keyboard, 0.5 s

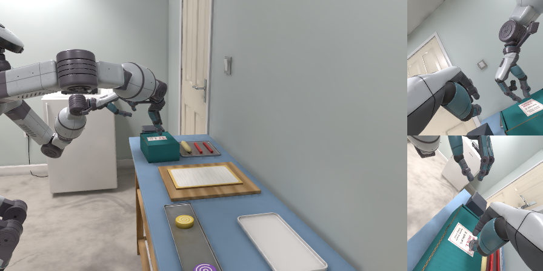R -203 408 1581, 23 97 7, -26 -1 97, 3, tips 21 41 153, 24 75 155, 9 54 93. L -357 334 1674, 78 57 26, -54 82 -19, 14, tips 22 -41 153, 30 -75 155, 6 -75 154. Base. Camera 531, 1 26 97, 100 -3 0

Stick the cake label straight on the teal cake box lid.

R> a10 f19 s3
